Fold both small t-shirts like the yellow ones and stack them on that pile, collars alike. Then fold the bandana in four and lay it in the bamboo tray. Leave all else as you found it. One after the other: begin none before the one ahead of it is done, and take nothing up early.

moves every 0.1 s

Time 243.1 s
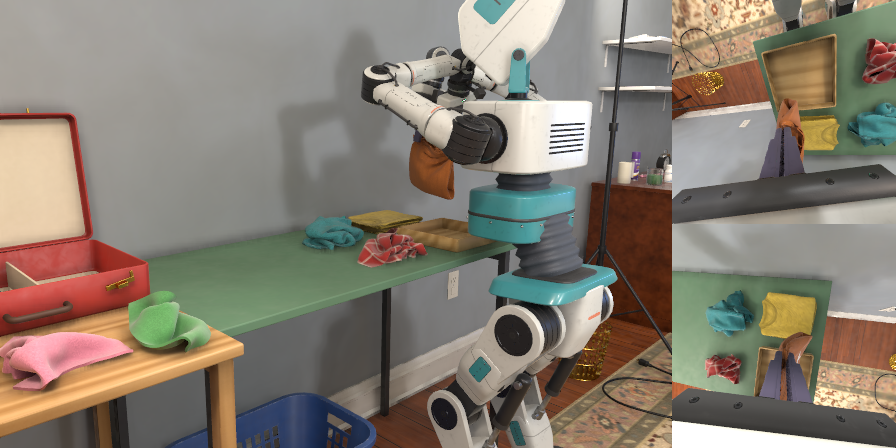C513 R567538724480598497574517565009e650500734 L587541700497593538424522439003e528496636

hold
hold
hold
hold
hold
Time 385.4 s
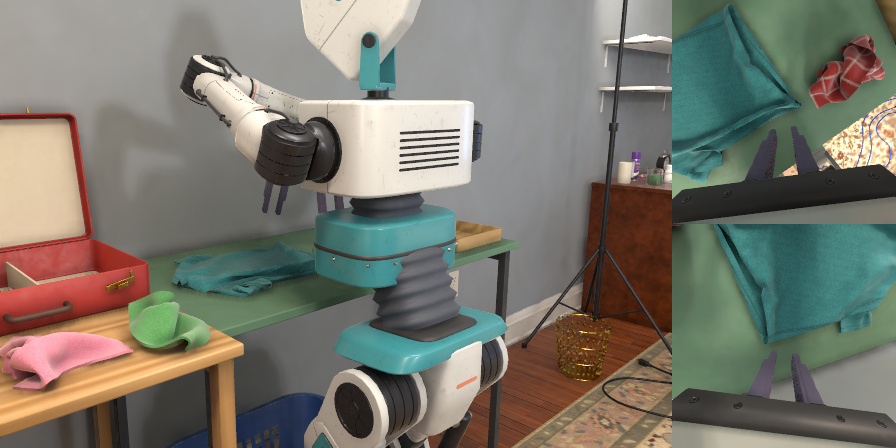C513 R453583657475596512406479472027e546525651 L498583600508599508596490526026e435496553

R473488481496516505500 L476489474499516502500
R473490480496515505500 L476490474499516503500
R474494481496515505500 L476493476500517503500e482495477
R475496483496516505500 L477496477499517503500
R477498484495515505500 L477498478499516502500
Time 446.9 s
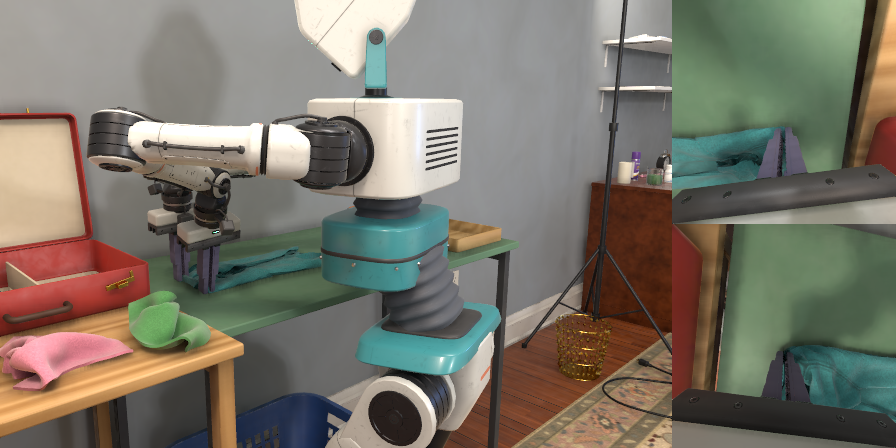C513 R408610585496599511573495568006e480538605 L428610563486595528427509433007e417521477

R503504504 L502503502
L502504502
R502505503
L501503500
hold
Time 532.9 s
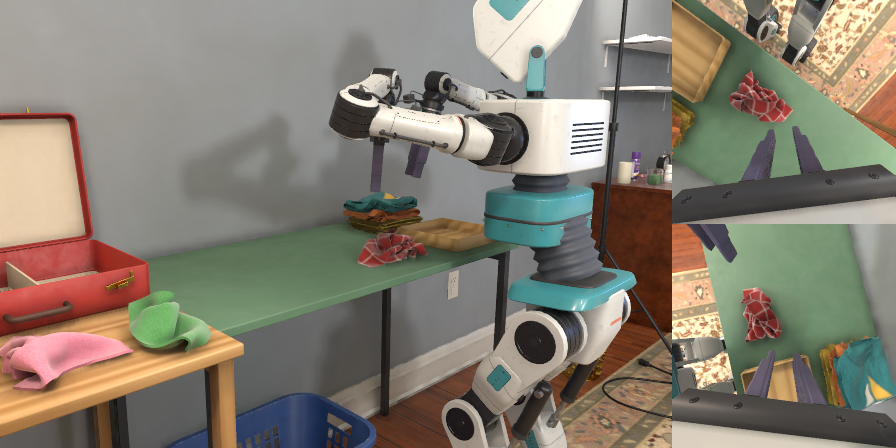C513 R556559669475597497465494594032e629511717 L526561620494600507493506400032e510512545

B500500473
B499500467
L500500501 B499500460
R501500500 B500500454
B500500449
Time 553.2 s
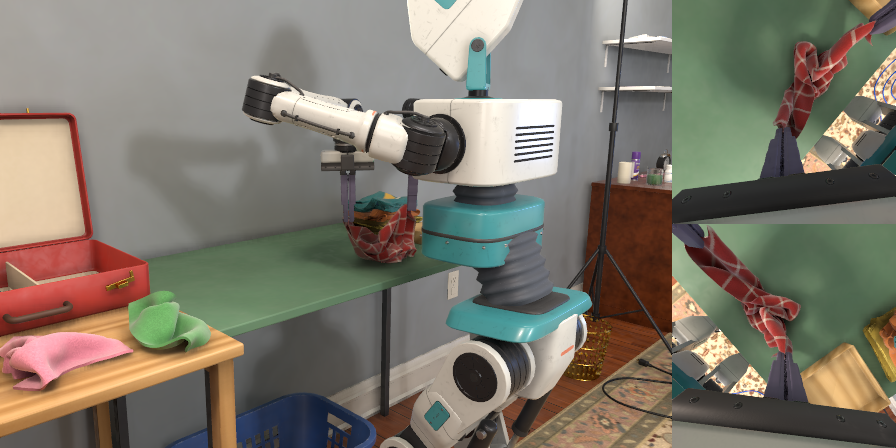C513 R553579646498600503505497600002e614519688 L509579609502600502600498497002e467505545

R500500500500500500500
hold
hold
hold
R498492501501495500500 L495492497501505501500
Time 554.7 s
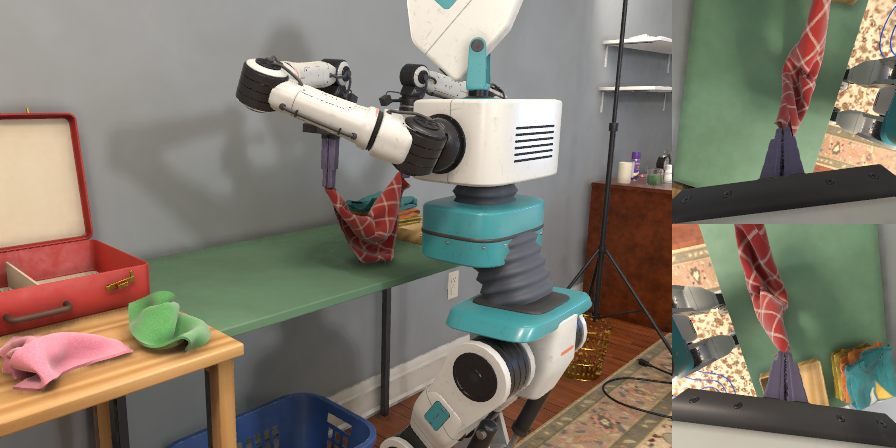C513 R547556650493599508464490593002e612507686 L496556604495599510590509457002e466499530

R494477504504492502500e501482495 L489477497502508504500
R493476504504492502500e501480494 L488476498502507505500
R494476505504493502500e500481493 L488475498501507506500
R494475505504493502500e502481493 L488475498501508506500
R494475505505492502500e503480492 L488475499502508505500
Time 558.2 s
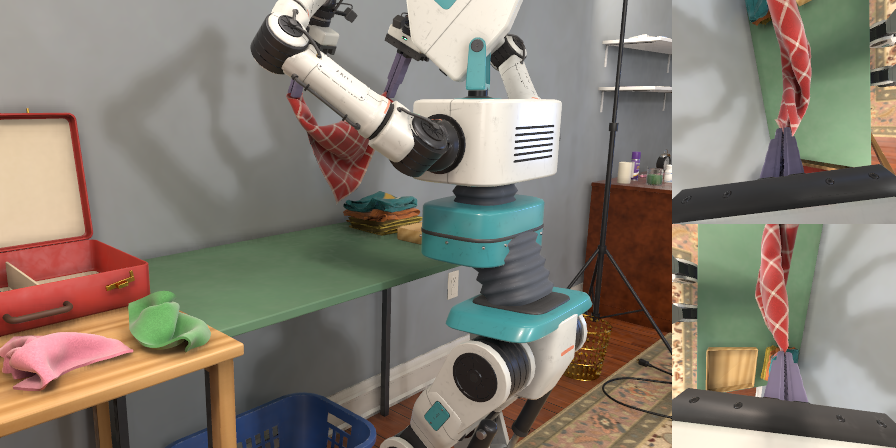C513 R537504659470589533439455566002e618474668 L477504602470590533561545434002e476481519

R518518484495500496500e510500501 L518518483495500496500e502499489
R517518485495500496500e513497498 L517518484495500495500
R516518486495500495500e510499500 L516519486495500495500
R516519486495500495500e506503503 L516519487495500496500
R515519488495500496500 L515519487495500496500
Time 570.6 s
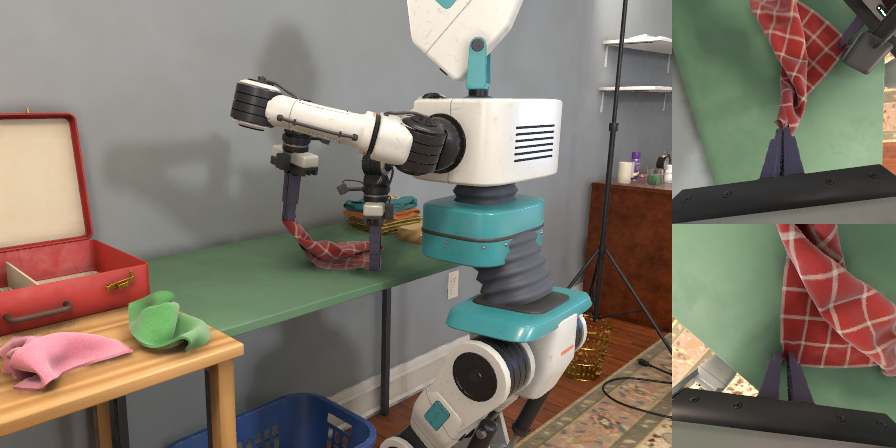C513 R526611609500600500518500598011e567513664 L471579611488599512567517428002e463508529

R501503502500500500497
R501503503
R501503503499500500497
R501503503
R501503503
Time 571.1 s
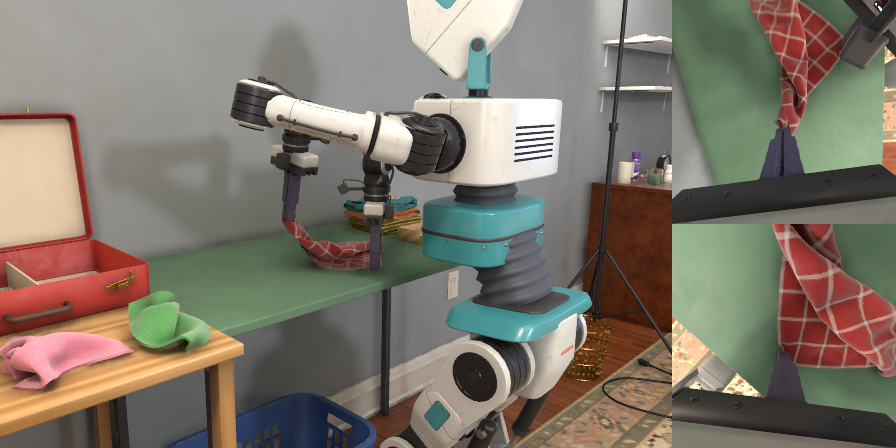C513 R526611610499600499518501598000e568513665 L471579611488599512567517428002e463508529

R501503503
R501503503
hold
R501504502
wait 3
R503494505501498499500 L500498501
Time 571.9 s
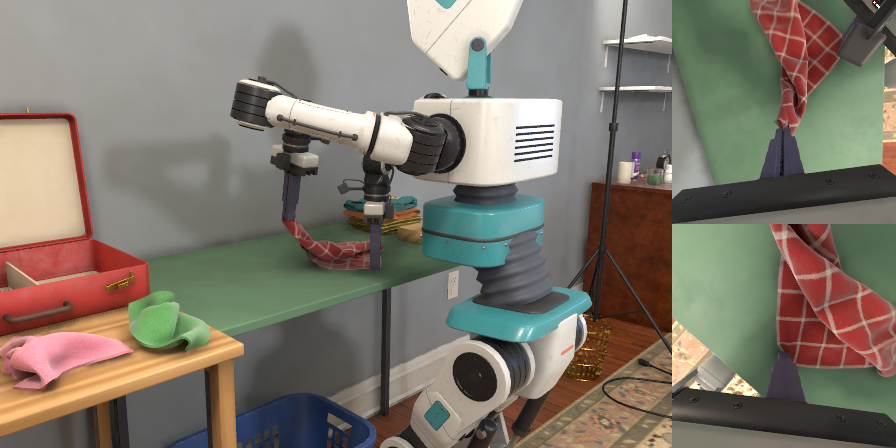C513 R526611611499600499518501598000e569513665 L471579611488599512567517428002e463508529

R504484508501495499500 L500496501501500500500
R503478508501494500500 L500494500
R504478509501494500500 L500493500
R504478510501494500500 L500493500
R503479511502493500500 L500493500
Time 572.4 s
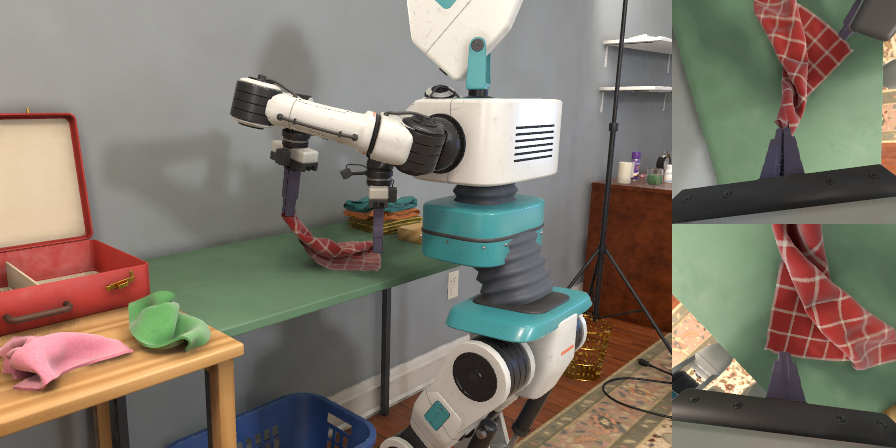C513 R528600615500600501507499600000e574507668 L471575611488598513567518428002e464507529

R503479512502492500500 L500493499501501500500
R503479513502492500500 L500492499
R503479514501493501500 L501491500
R503480515501493501500 L501491500500499501500
R503480516502492501500 L501491499
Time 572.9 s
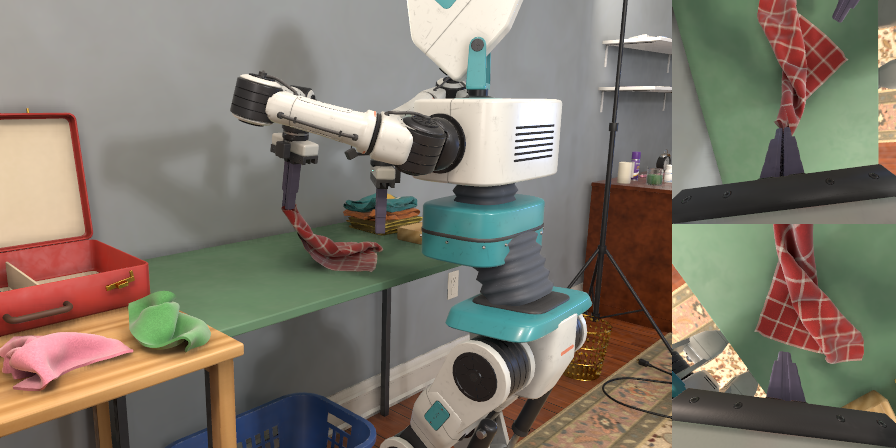C513 R529590622498600503494497600000e582501672 L471571611488598514567519428002e464505528

R502480515502492501500 L501491499501500501500
R502480515502493500500 L500490499
R502480515502493500500 L500489499
R502479515502492501500 L500489500500500500500
R502479514502492501500 L501489500
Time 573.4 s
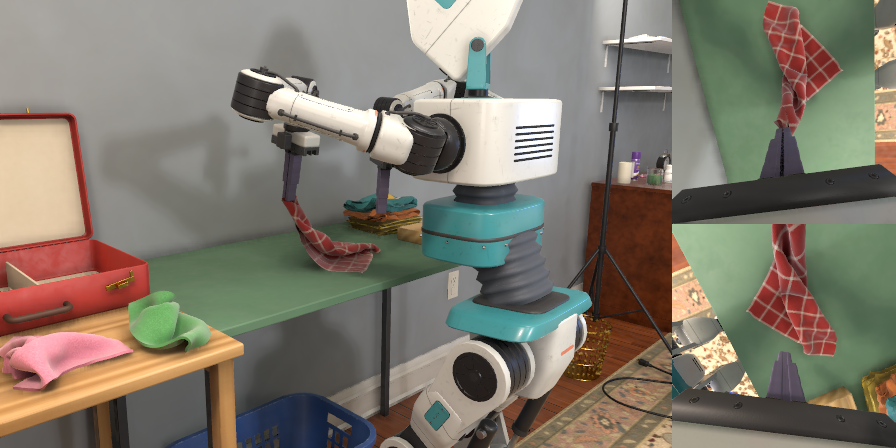C513 R531577631495600507478492597000e590497675 L471565610486598515567520428002e465503527

R502479513502493501500 L501488500501500501500
R501480512503494501500 L501487499502500502500
R501480512504494501500 L501487499
R501479512504494501500e512489499 L501486500501500501500e503491498
R501480513503494501500e512490499 L502485501501500501500
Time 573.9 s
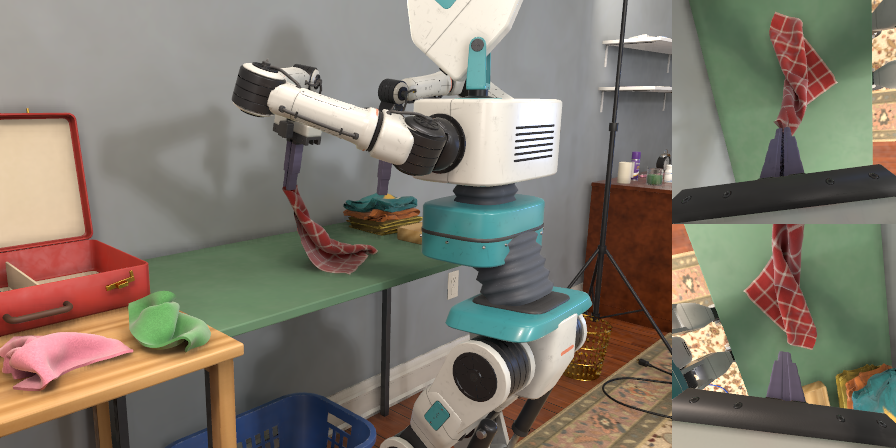C513 R531567637492599511467487594000e597492676 L472559610485597517566523429002e466500525

R501480513503494502500 L502484501501500502500
R501479512504494502500 L502484501502500501500
R501479511504494501500 L503484500502500501500
R500479511504494501500 L502483500
R500479511503493501500 L502483501501500502500
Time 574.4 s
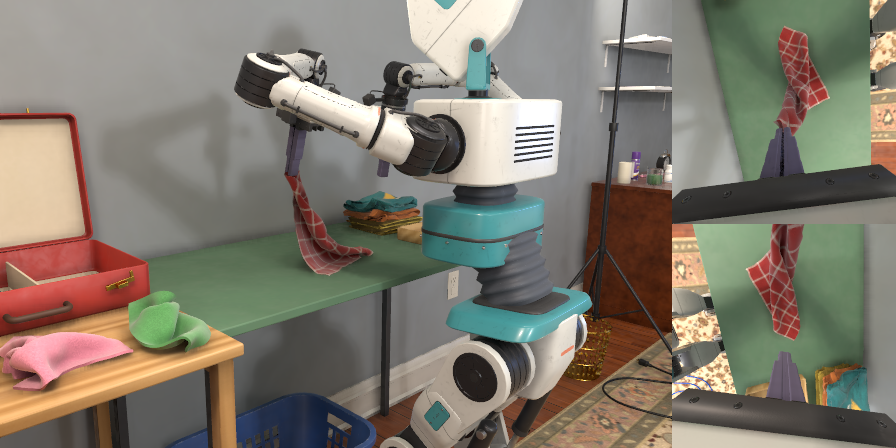C513 R532556644487598516457480588000e603488676 L473550610482596520566527430002e467496525

R500479511503493501500 L502483501
R500479511504494502500 L502482501501500501500
R499479510504494502500 L502481501502500501500
R499479510503494501500 L501482501502500502500
R499478510504495501500 L501482501502500502500
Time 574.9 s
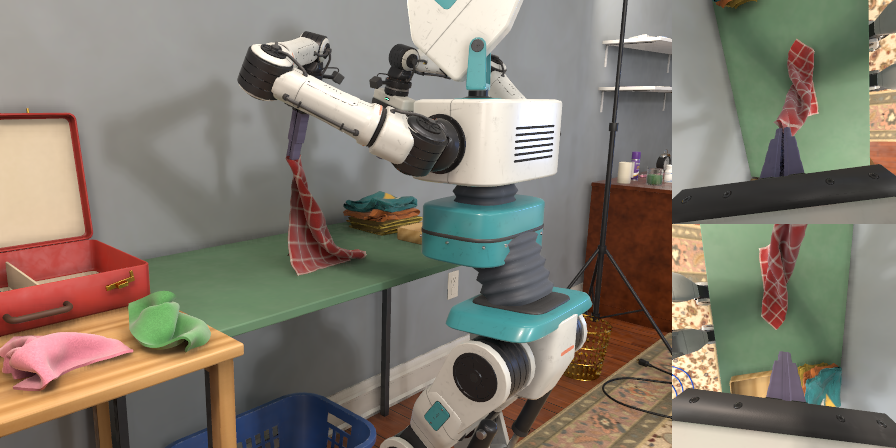C513 R532543650482596521446473580000e608486676 L474539611479595523565531431002e469493525

R498478509504497502500 L501482501502500502500
R498478509504498502500 L501481501503500503500
R498478509504497502500e506491495 L501480501503500503500
R498478508505497503500 L501480501503500503500e505490497
R498478508505497503500 L501480501503500503500e505490497
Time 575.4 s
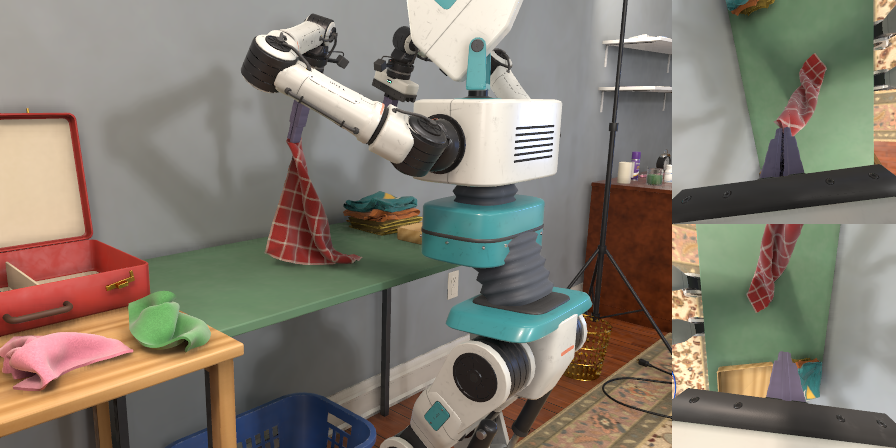C513 R531532655477594526443465575000e611482674 L474530611475593527564537432002e471489524

R498477508504497502500 L501479500503500503500e505492498
R497477508504498502500 L500479501503500502500e505493498
R497477508504498502500 L500479501503500502500
R497477508504497502500 L500478500503500503500
R497477507504497503500 L501478500503500503500
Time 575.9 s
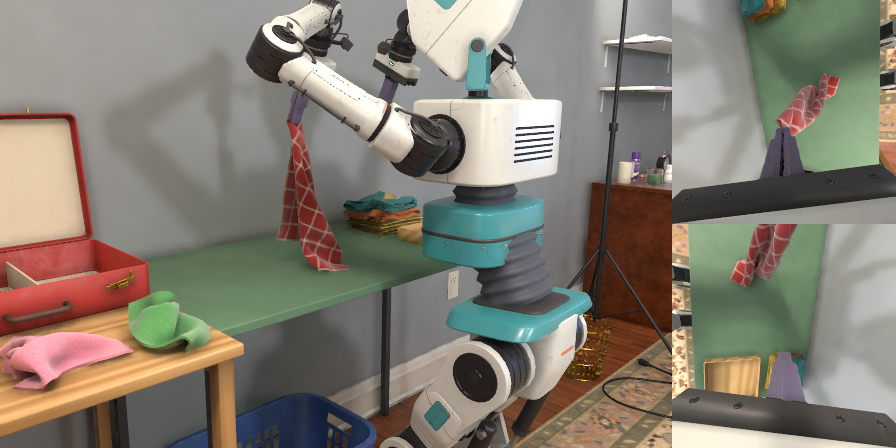C513 R529518660471590532441457568000e612479671 L475517612470590533561544434002e473484523

R497479506504497503500 L501479501502500503500
R498487504503499501500 L500487500
hold
L499500500501500500500
R500500500 L500500501
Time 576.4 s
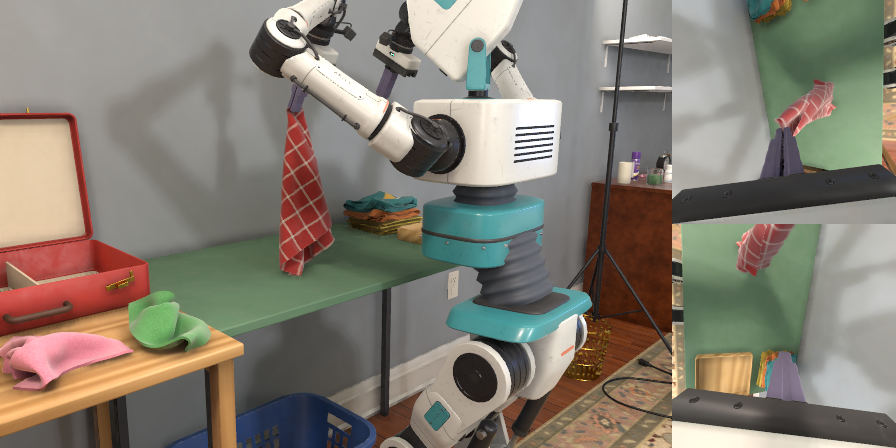C513 R528512661468588535440453565000e613477670 L475511612468588534560547435002e475482523

hold
hold
hold
hold
hold
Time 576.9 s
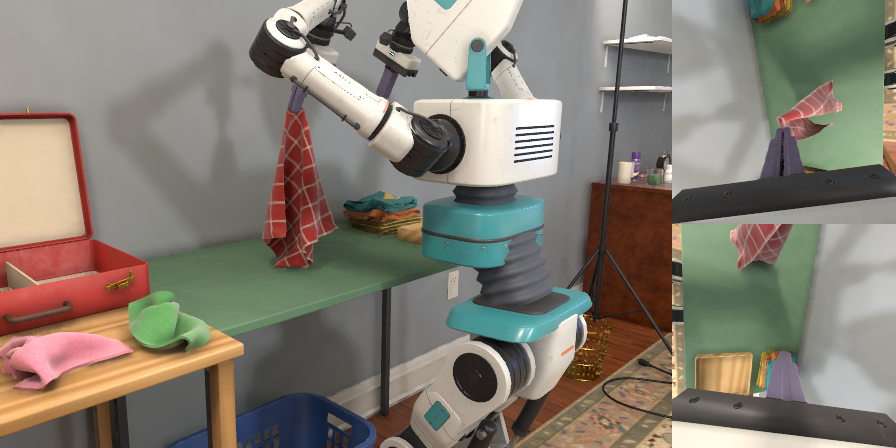C513 R528512661468588535441453565000e613477670 L475511612468588535560547436002e475482523

hold
hold
hold
hold
hold
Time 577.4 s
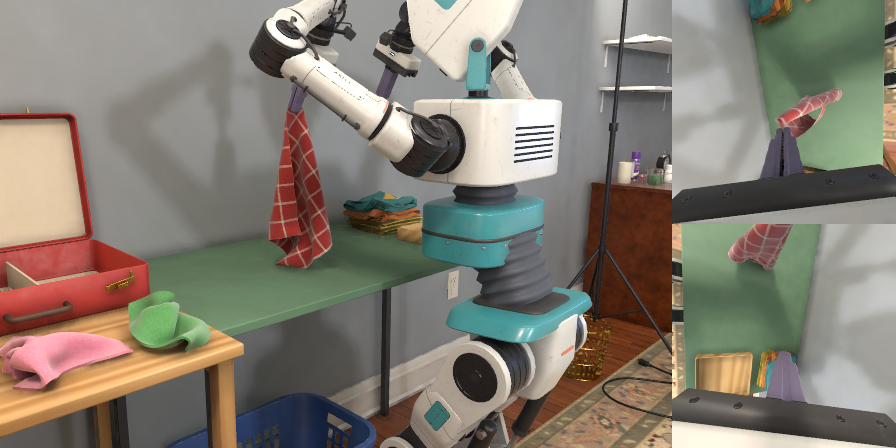C513 R528512661468588535441453565000e613477670 L475511612468588535560547436002e475482523

hold
hold
hold
hold
hold
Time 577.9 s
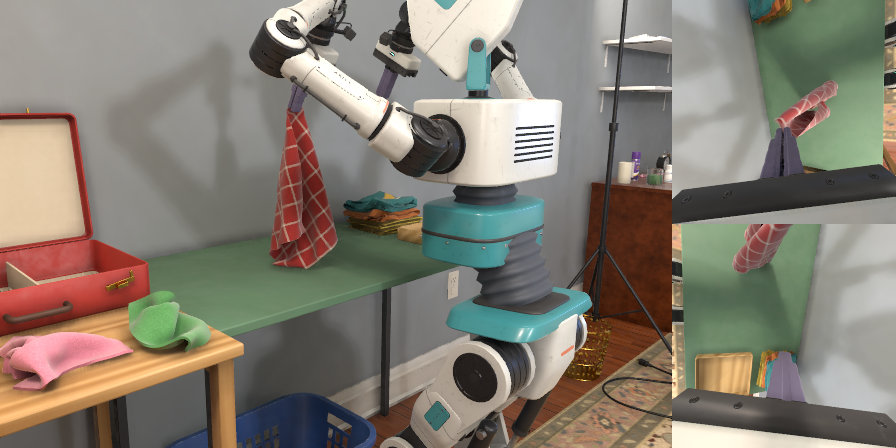C513 R528512661468588535441453565000e613477670 L475511612468588535560547436002e475482523

hold
hold
hold
hold
hold
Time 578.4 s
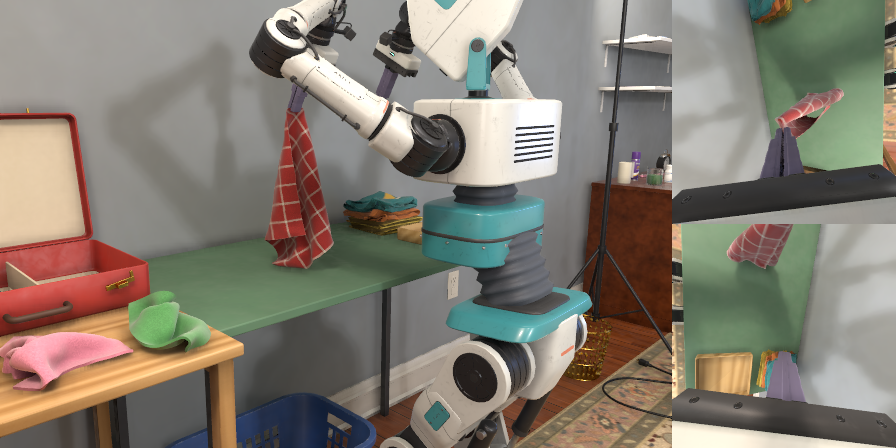C513 R528512661468588535441453565000e613477670 L475511612468588535560547436002e475482523

hold
hold
hold
hold
hold
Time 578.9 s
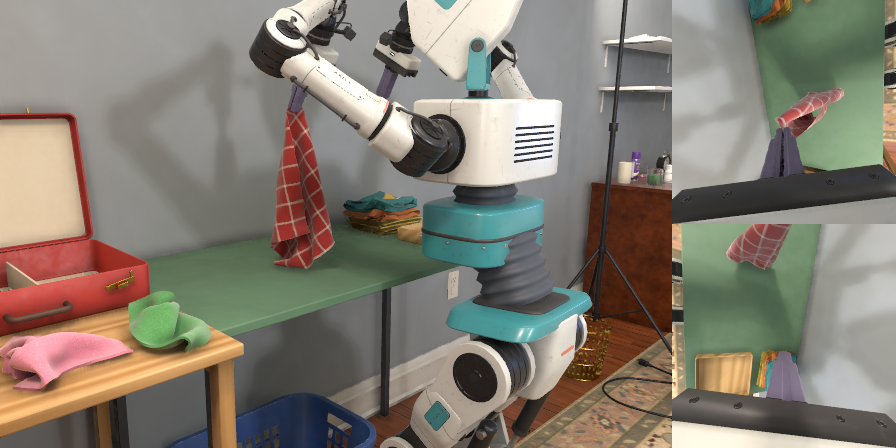C513 R528512661468588535441453565000e613477670 L475511612468588535560547436002e475482523

hold
hold
hold
hold
hold
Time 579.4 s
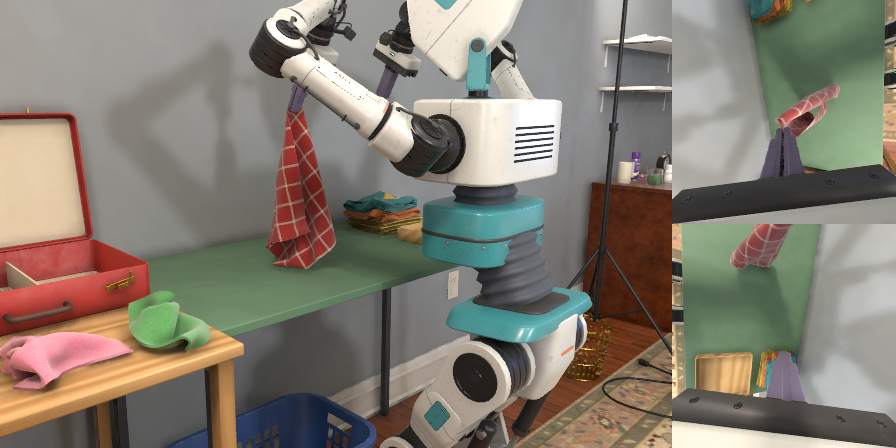C513 R528512661468588535441453565000e613477670 L475511612468588535560547436002e475482523

hold
hold
hold
hold
hold
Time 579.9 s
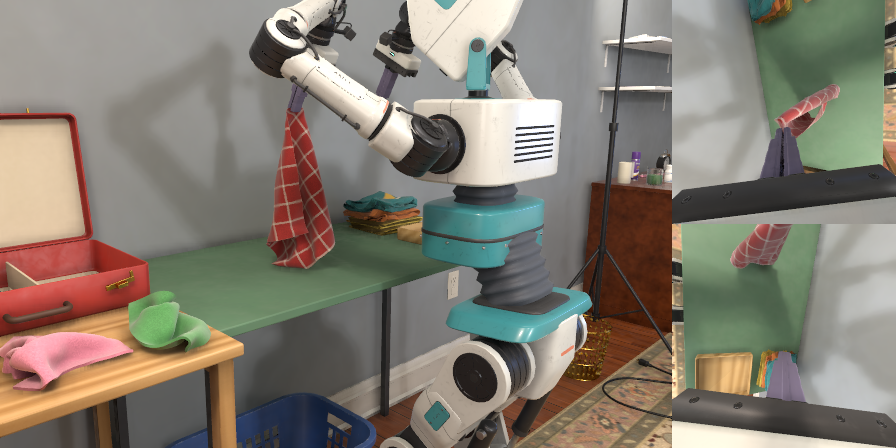C513 R528512661468588535441453565000e613477670 L475511612468588535560547436002e475482523

hold
hold
hold
hold
hold
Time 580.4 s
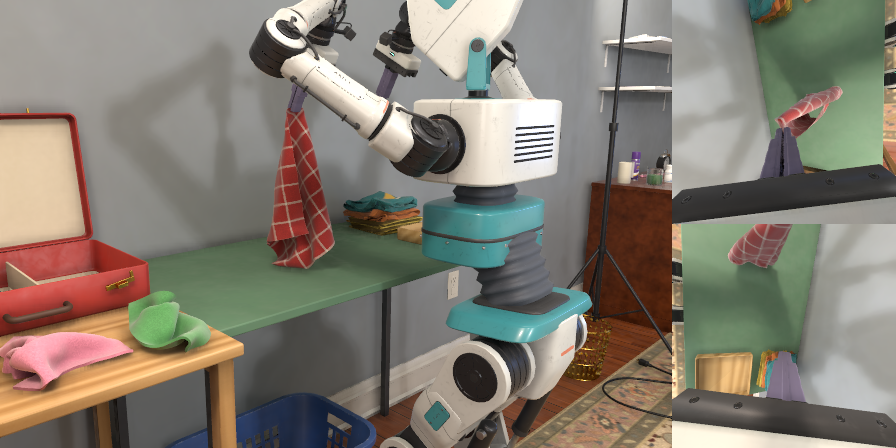C513 R528512661468588535441453565000e613477670 L475511612468588535560547436002e475482523

hold
hold
hold
hold
hold
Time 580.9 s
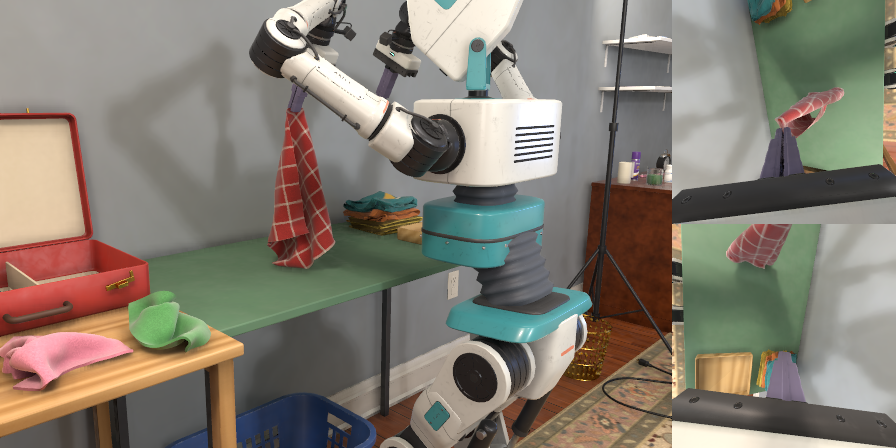C513 R528512661468588535441453565000e613477670 L475511612468588535560547436002e475482523

hold
hold
hold
hold
hold
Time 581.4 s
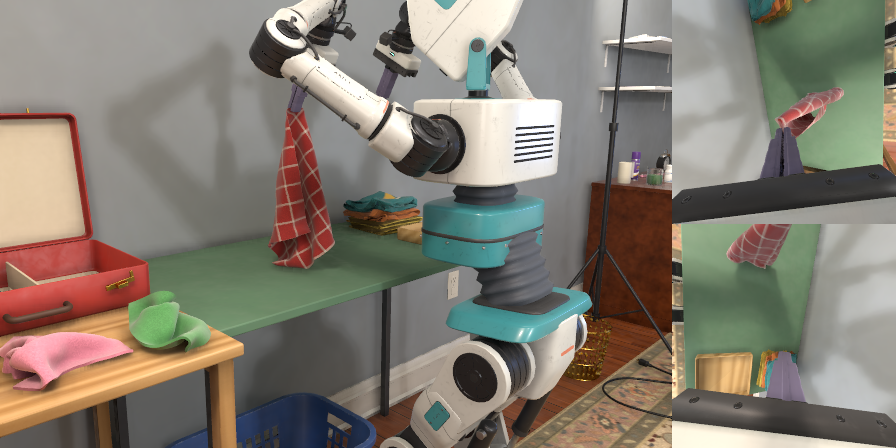C513 R528512661468588535441453565000e613477670 L475511612468588535560547436002e475482523

hold
hold
hold
hold
hold
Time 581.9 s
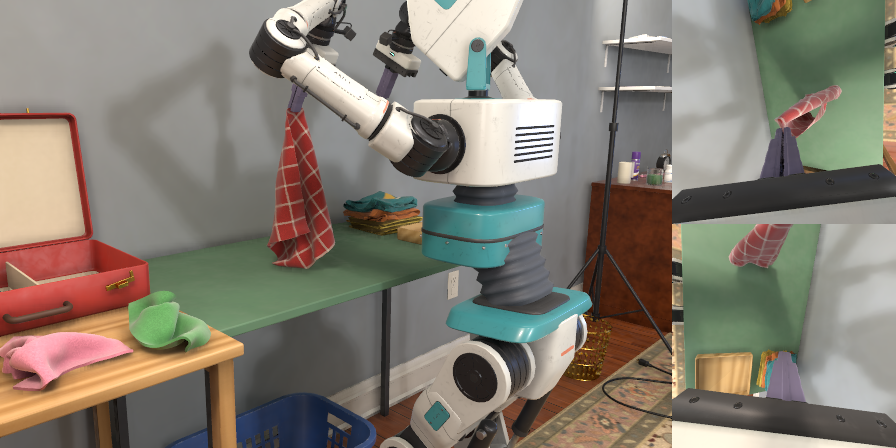C513 R528512661468588535441453565000e613477670 L475511612468588535560547436002e475482523

hold
hold
hold
hold
hold
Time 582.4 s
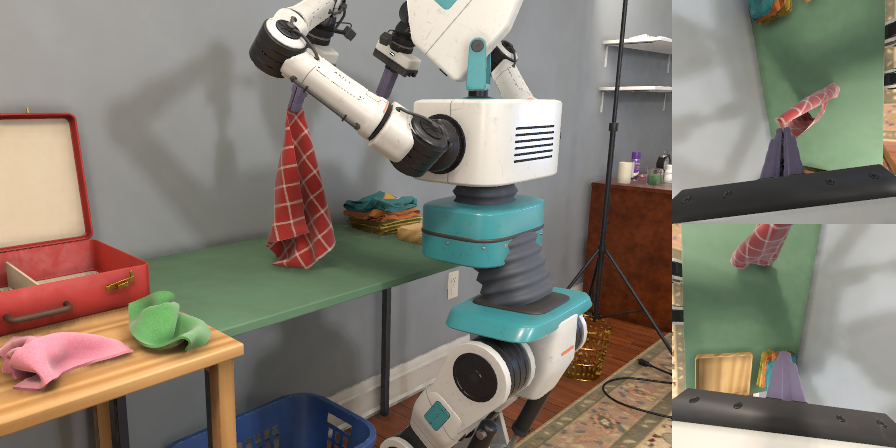C513 R528512661468588535441453565000e613477670 L475511612468588535560547436002e475482523

R501513498499494499508
R502525497499488497512
R503529497499486496500
R502528495498486496518
R502527494498486496500
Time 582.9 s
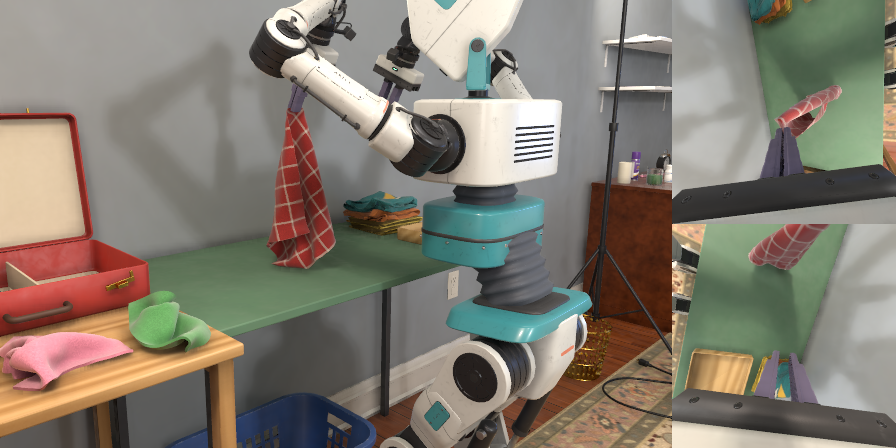C513 R529522660467590529429456555018e615484676 L475511612468588535560547436002e475482523

R501527494498486496506e504513509
R501526494498486496500e503511507
R501525494499487496506
R501525494499487496500
R500524494498486497500
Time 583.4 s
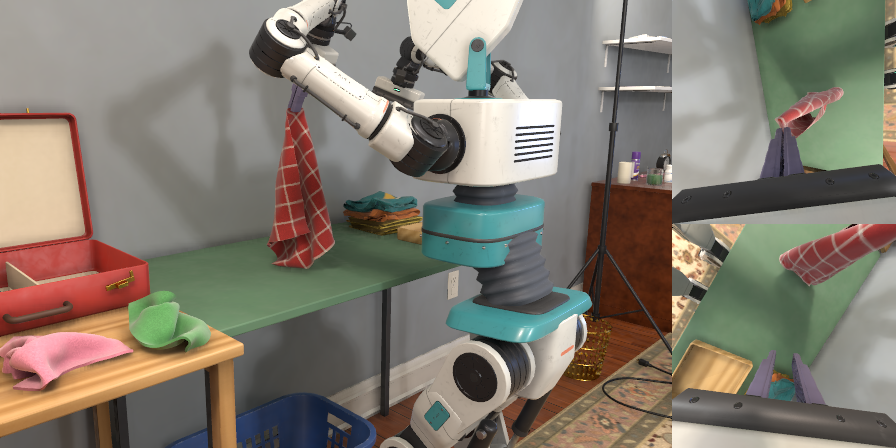C513 R530538656468593517413464533030e616491680 L475511612468588535560547436002e475482523

R500523494499486498500
R500522493500486500500
R499522492500486501500
R498521492500485502500
R498521492500485502500
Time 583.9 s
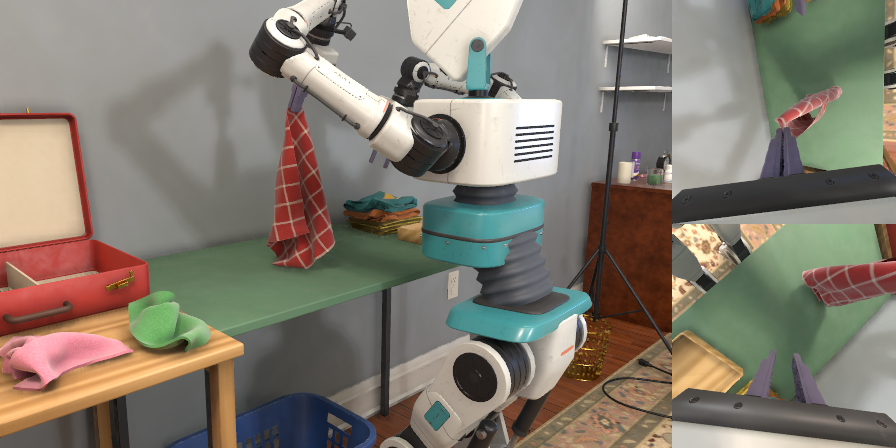C513 R529550652465593507407464508030e618500684 L475511612468588535560547436002e475482523

R497520491501486502500
R497520490501486501500
R496520489500485501500
R496519489500485501500e500510503
R495519489500486502500e499509502
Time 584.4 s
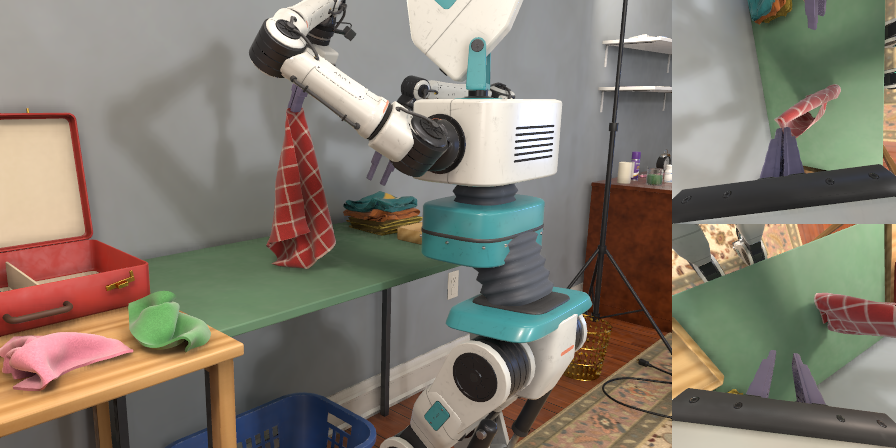C513 R527561647462592497409462481030e618506686 L475511612468588535560547436002e475482523

R495518489500486502500
R495517488500486501500
R494516488501485501500
R494515488501486502500
R496509493500492501500
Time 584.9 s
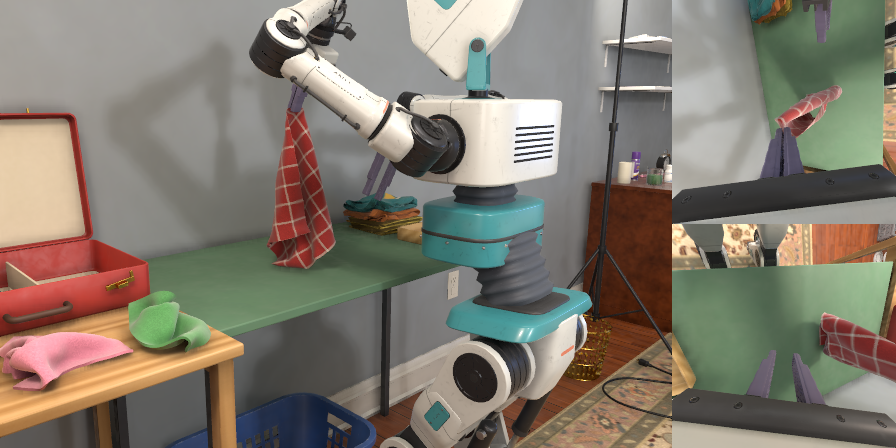C513 R524570640461591488419460457030e615512687 L475511612468588535560547436002e475482523

hold
R500500500
hold
hold
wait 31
R500500500498502500500 L500494500501499500500
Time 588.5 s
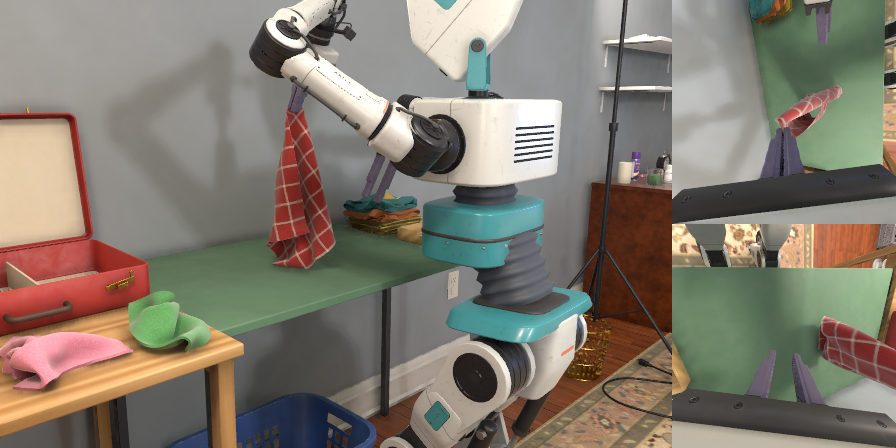C513 R524571640461591487420459456030e615513687 L475511612468588535560547436002e475482523

R500500500497505500500 L500487500502498500500
R501500501496506500500 L501485500502498500500
R501500500496505499500 L501486500502497500500
R500500500496505499500 L501486500502497500500
R500500501496506499500 L501486500502497500500
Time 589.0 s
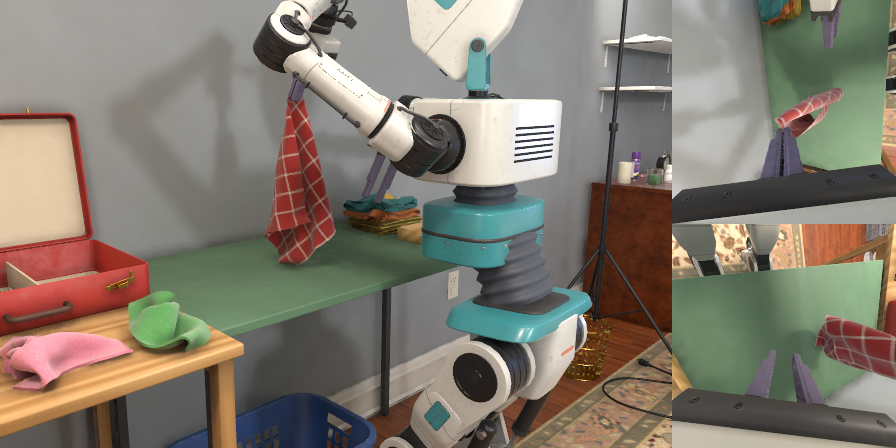C513 R524571640461591484416457467030e616514687 L475504612467587536563549440002e477480524

R501500501496506500500 L501487501502497499500
R501500501496506500500 L501488501502497500500
R500500500496506499500 L500489500502497500500
R500500500496505499500 L500490500502497500500
R500500500497505500500 L500491501502497500500
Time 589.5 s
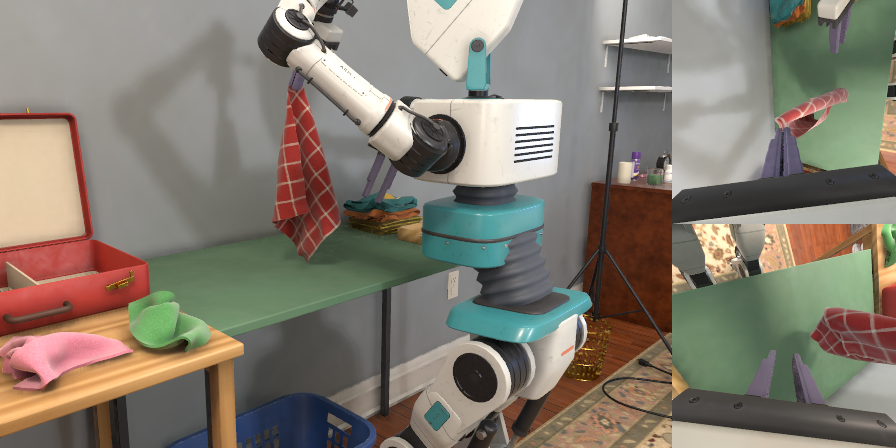C513 R524571640460590482412457480030e618515688 L476497612465586538567551446002e479477525

R501500501497506500500 L501493501502498500500
R501500500496506499500 L501495501502498500500
R500500500496505499500 L500496500502497499500
R500500501496505499500 L500498501502495498500
R501500501497504500500 L501499501503494498500
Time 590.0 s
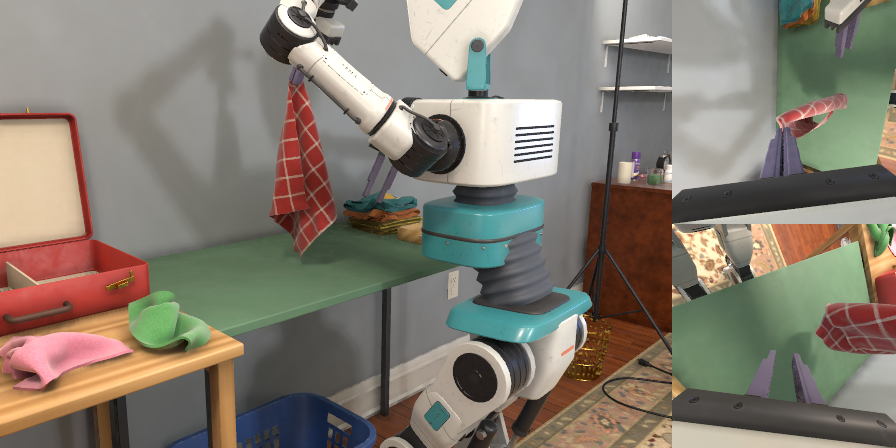C513 R525571641459589480410457492030e619516688 L476495612464585539571551452002e480476526

R501500501497504500500 L501499501503494498500e503496497
R500500500497504499500 L501498500503494497500
R500500500496504499500 L501499500503494497500
R501500500496504499500 L500500501502494497500
R501500501497504500500 L500499501502494497500
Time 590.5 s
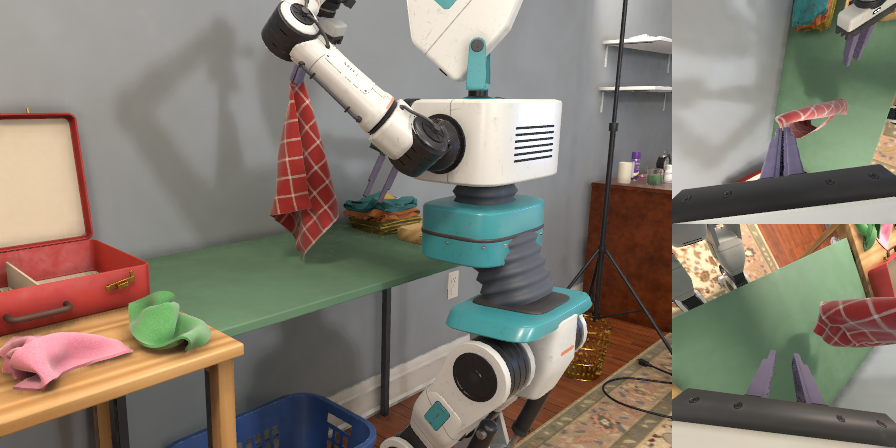C513 R525571641458588477410457501030e621517688 L476494613464585539577550462002e481475525

R500500501497504500500 L501499500503494497500
R500500500497504499500 L501499500503494497500
R500500500497504499500 L501499501503494497500
R501500501497503499500 L501500501503494497500
R501500501496503499500 L501500501503494498500
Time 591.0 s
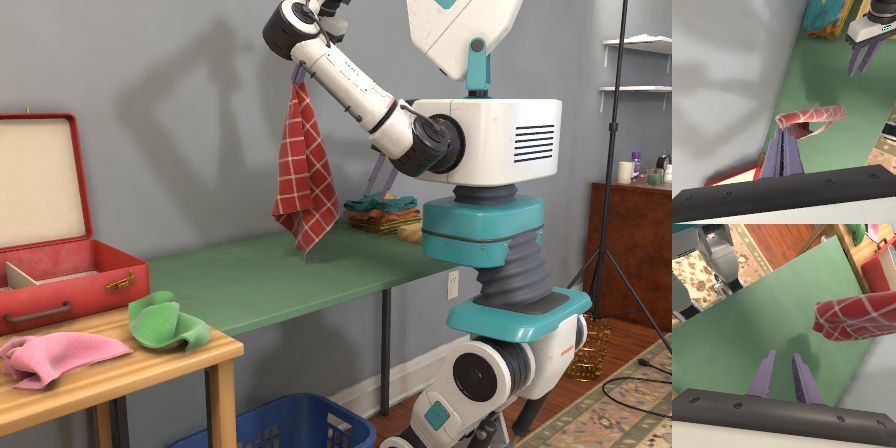C513 R525571641458587475409459511030e622517688 L477494613465585539585547475002e481475525

R500500500496504499500 L501499501502493498500
R500500500497504500500 L501499501502493497500
R501500501497504500500 L501499501503494497500
R501500500497504499500 L500500500503494497500
R500499500497504499500e503497500 L500500500503494497500
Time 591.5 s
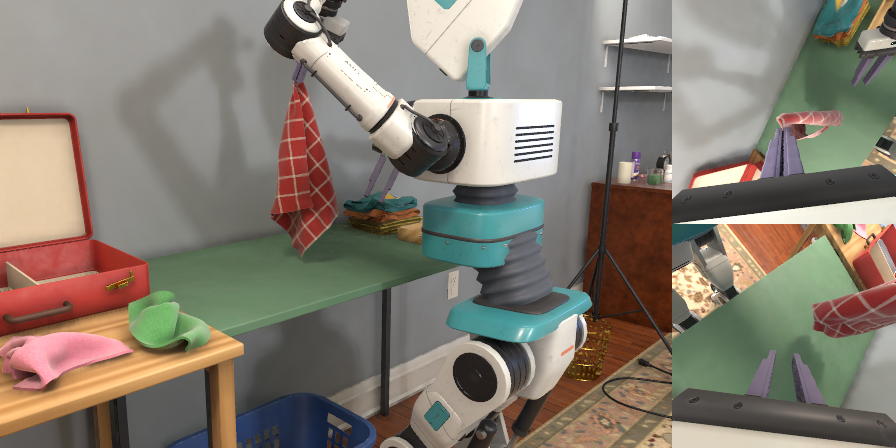C513 R526571641457586473410461520030e624518688 L477494614464585539589543488002e481474525

R500500500497504499500 L501500501503494497500
R500500501497504499500 L501500501502494497500
R500500500496504500500 L501500501502494497500
R500500500496504500500 L501500501503494497500
R501501500497504499500 L501500501503494498500
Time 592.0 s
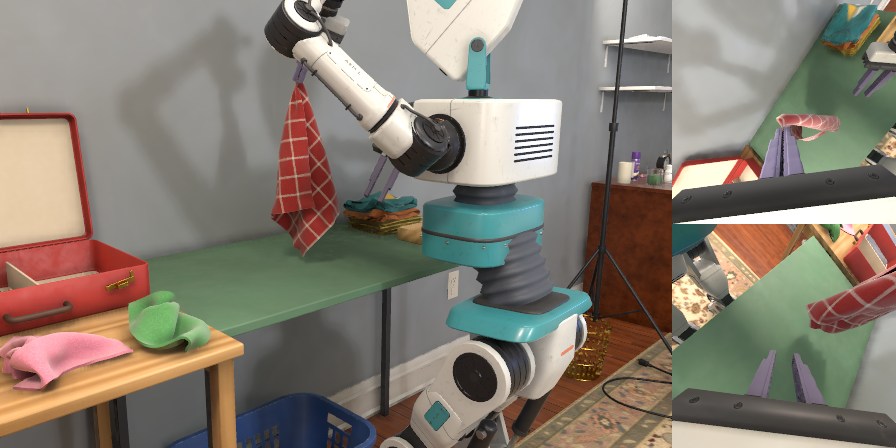C513 R526571641455584470412464529030e626518688 L478494614465585539592538500002e482474526

R500500500497504499500 L500500500503494498500
R500500500496504499500 L501500501502494497500
R500500500496504498500 L501500501502494497500
R500500500496504498500 L501500501503494497500
R500500500496505498500 L500501500503494497500
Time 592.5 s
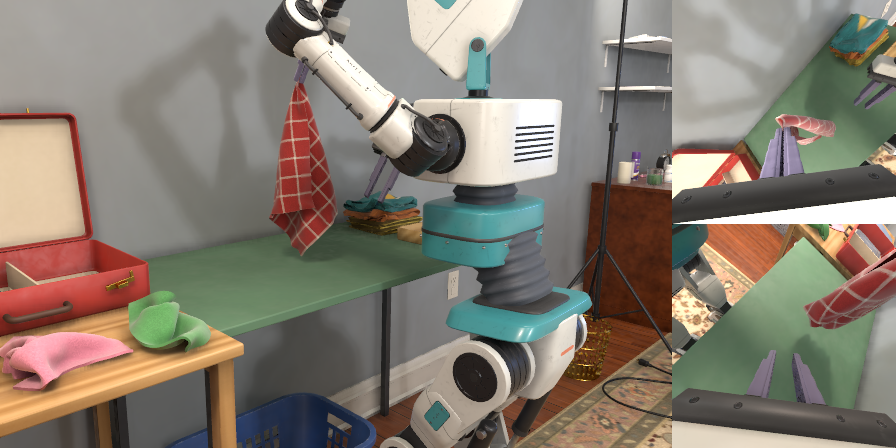C513 R526571641456584468413469539030e626519688 L478494615464585539593533513002e482473526

R500500500496505498500 L500501500503494497500
R500500500497504499500 L501501501502494497500
R500500500497504499500 L501501501502494497500
R500500500496504498500 L501501500503494498500
R500500500496505498500 L501501500503494498500
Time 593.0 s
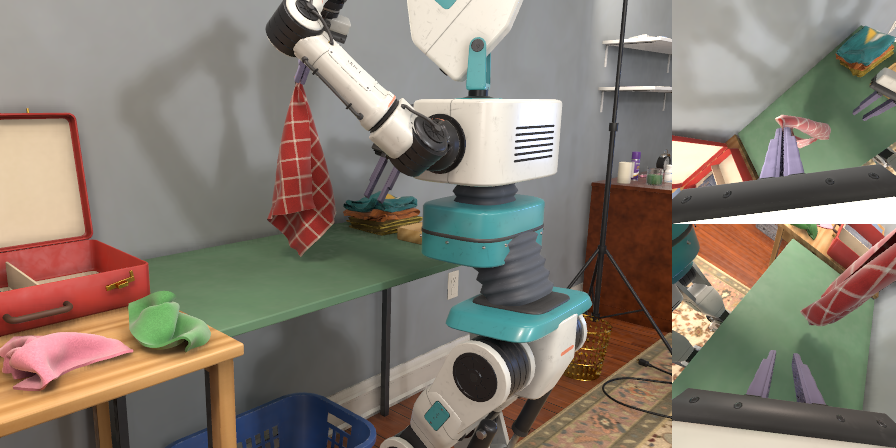C513 R526571642455583466416475548030e627520688 L478494615464585539593528525002e482473526

R500500500496505499500 L500502500503494497500
R500500500496504499500 L501502501502494497500
R500500500496504498500 L500502501502494497500
R500500500496505498500 L500502500502494497500
R500500500496504498500 L500503500503494497500
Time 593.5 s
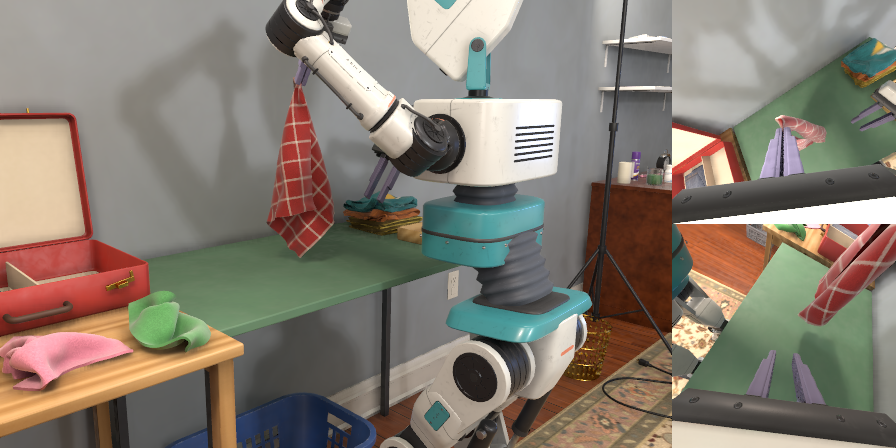C513 R526571642455581464420481557030e628520688 L479495615464585539591521537002e482473526

R500500500496504498500 L500503500503494498500
R500500500496505499500 L500504500501496498500
R500500500495505499500 L500505500500498498500
R500500500495505498500 L500508500
R500500500494505498500 L500510500500499499500e499501497
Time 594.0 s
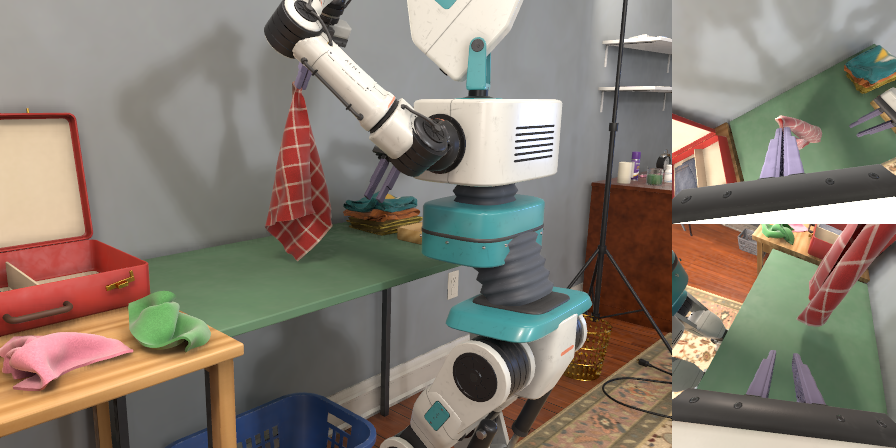C513 R526571642454580461425489565030e629521688 L479498615465585539589517543002e481474525

R500500499494505498500 L500512500499499499500
R500500500495505498500 L501513500499499499500
R500500500495505498500 L500514500500499498500
R500500500495505498500 L499513499
R500500500497503499500 L500508499500499499500
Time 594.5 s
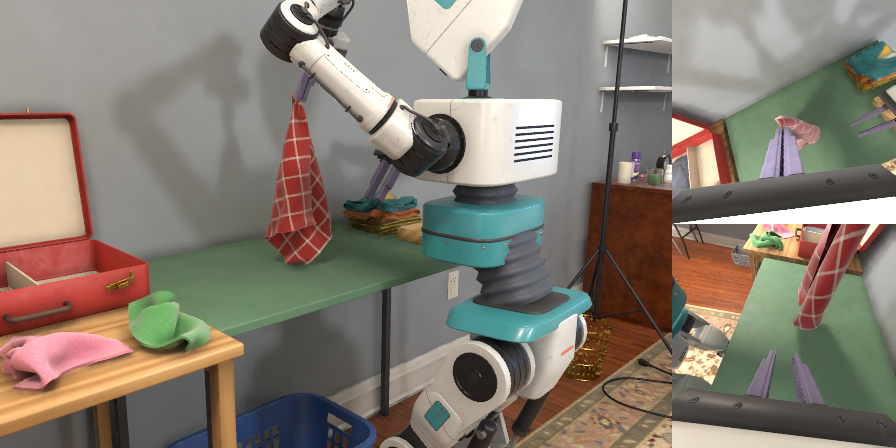C513 R526571641453577457432499573030e630522688 L478505615466586537588515544002e480476524

hold
hold
hold
hold
hold
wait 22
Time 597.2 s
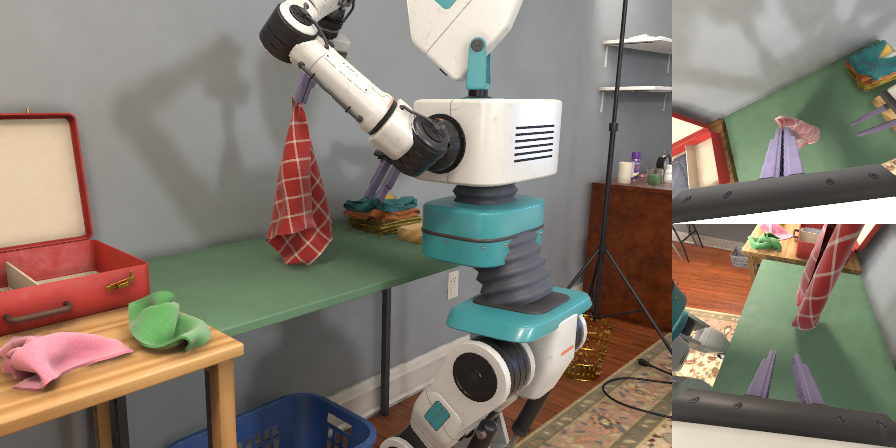C513 R526571641453577457432500573030e630522688 L479506615466587537588515545002e480476524

R497505494499503501500
R495510488499506501500
R494512485500507501500e494499500
R492511485500507501503e491496500
R491511486499506501500
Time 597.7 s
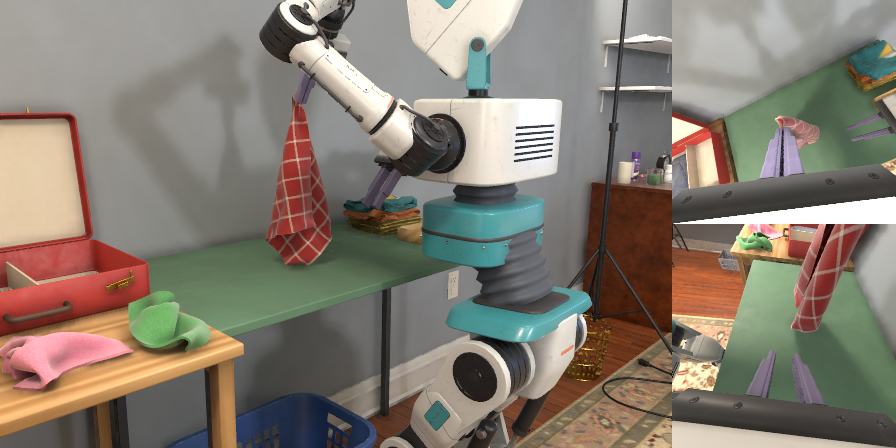C513 R523576636448576461440499580030e628522689 L479506615466587537588515545002e480476524

R491510488499506501500
R491510487499507501500
R489509487499507501504 L500500500
R489509488499507501500
R488509489500507501500
